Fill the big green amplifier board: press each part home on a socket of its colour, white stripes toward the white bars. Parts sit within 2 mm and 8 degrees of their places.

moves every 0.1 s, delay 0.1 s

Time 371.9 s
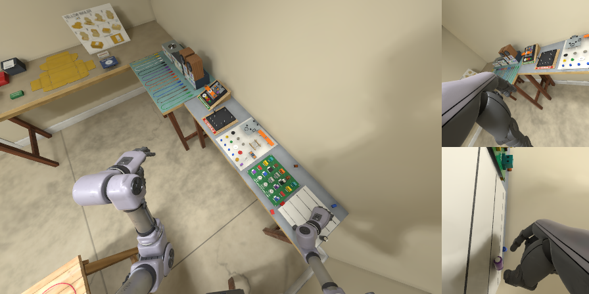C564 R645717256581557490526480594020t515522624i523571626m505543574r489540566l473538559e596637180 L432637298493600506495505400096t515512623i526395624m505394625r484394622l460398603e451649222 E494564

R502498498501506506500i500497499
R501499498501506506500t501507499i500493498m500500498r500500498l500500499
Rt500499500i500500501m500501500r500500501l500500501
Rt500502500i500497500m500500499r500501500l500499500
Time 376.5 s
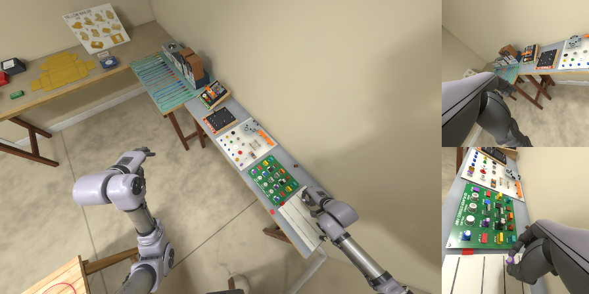C564 R612699278500599484493516598003t514533624i521557625m505545563r488542556l472540551e629615189 L432637298493600506495505400096t515512623i526395624m505394625r484394622l460398603e452649222 E494564

R479500517496493517500
R481500516496493516500
R481501515496493516500t504511497r500501500l500501500
R481502515497493516500
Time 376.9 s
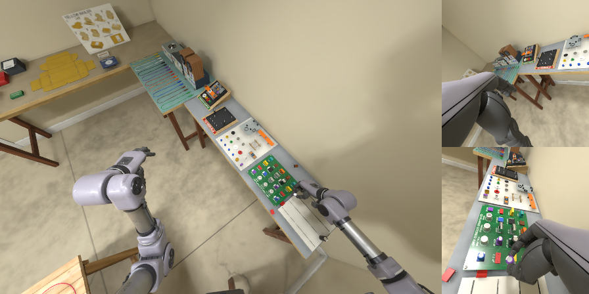C564 R603699284480595478479518596003t514533624i521557625m505545563r488542556l472540551e629618197 L432637298493600506495505400096t515512623i526395624m505394625r484394622l460398603e452649222 E494564

R482502513497493516500
R484503513496493517500
R487504512496493516500
R489505509497493515500
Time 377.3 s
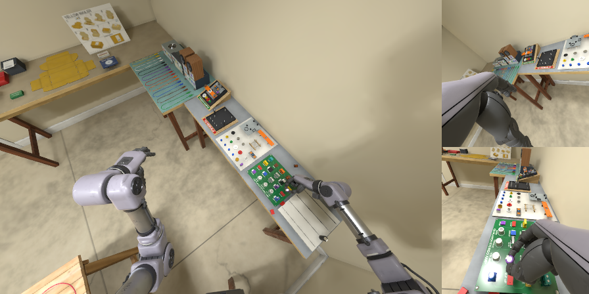C564 R594700290461587470465516592004t515533624i521557625m505545563r488543556l472541551e625625207 L432637298493600506495505400096t515512623i526395624m505394625r484394622l460398603e452649222 E494564

R493507506498495512500
R496506504499497508500
R499503501499498504500
hold
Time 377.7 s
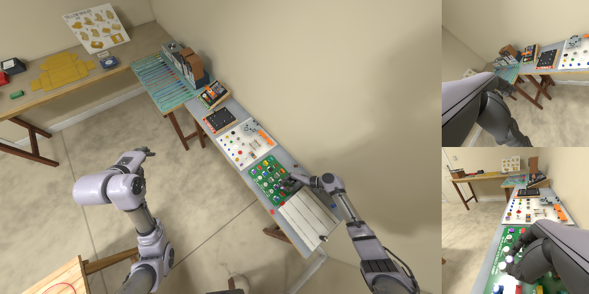C564 R590702293448577463455512588004t515533624i521557625m505545563r488543556l472541551e620630216 L432637298493600506495505400096t515512623i526395624m505394625r484394622l460398603e452649222 E494564

hold
hold
R500500500 B501501498
B504504492
B508508482
